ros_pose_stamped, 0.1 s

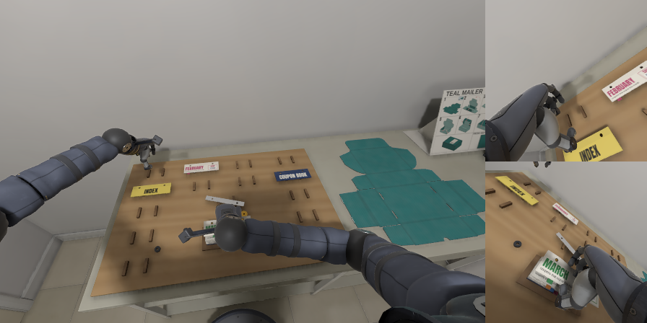R 410 14 936, 0 4 -100, 100 1 0, 25, tips 16 19 107, 16 75 107, 6 43 69, -10 41 62, -21 39 56. L 698 269 986, 0 -1 -100, -100 0 0, 37, tips 15 -11 113, 15 -82 114, 6 -43 75, -10 -40 66, -22 -39 59. Base. Camera 129 -10 1550, 67 -9 -73, -13 -99 0
right_pose: {position: {x: 0.4105, y: 0.0136, z: 0.9361}, orientation: {x: -0.704, y: -0.710, z: -0.012, w: 0.013}}
right_gripper: {position: 0.0255}
right_thumb: {thumb_x: 0.0164, thumb_y: 0.0186, thumb_z: 0.1067}
right_index: {index_x: 0.0163, index_y: 0.0748, index_z: 0.1073}
right_middle: {middle_x: 0.0063, middle_y: 0.0434, middle_z: 0.0692}
right_ring: {ring_x: -0.0096, ring_y: 0.0413, ring_z: 0.0616}
right_little: {little_x: -0.0214, little_y: 0.0395, little_z: 0.0559}
left_pose: {position: {x: 0.6983, y: 0.2693, z: 0.9858}, orientation: {x: 0.706, y: -0.709, z: 0.002, w: 0.003}}
left_gripper: {position: 0.0371}
left_thumb: {thumb_x: 0.0150, thumb_y: -0.0108, thumb_z: 0.1127}
left_index: {index_x: 0.0149, index_y: -0.0825, index_z: 0.1139}
left_middle: {middle_x: 0.0063, middle_y: -0.0433, middle_z: 0.0746}
left_ring: {ring_x: -0.0098, ring_y: -0.0403, ring_z: 0.0661}
left_little: {little_x: -0.0217, little_y: -0.0392, little_z: 0.0594}
base: {forward: 0.0000, left: 0.0000, turn_left: 0.000}

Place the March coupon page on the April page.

right_pose: {position: {x: 0.4107, y: 0.0137, z: 0.9322}, orientation: {x: -0.704, y: -0.710, z: -0.012, w: 0.013}}
right_gripper: {position: 0.0236}
right_thumb: {thumb_x: 0.0163, thumb_y: 0.0190, thumb_z: 0.1066}
right_index: {index_x: 0.0162, index_y: 0.0732, index_z: 0.1069}
right_middle: {middle_x: 0.0063, middle_y: 0.0434, middle_z: 0.0691}
right_ring: {ring_x: -0.0097, ring_y: 0.0414, ring_z: 0.0614}
right_little: {little_x: -0.0212, little_y: 0.0394, little_z: 0.0559}
left_pose: {position: {x: 0.6982, y: 0.2694, z: 0.9861}, orientation: {x: 0.706, y: -0.709, z: 0.002, w: 0.002}}
left_gripper: {position: 0.0366}
left_thumb: {thumb_x: 0.0151, thumb_y: -0.0111, thumb_z: 0.1124}
left_middle: {middle_x: 0.0064, middle_y: -0.0433, middle_z: 0.0742}
left_ring: {ring_x: -0.0098, ring_y: -0.0404, ring_z: 0.0661}
left_little: {little_x: -0.0215, little_y: -0.0391, little_z: 0.0594}
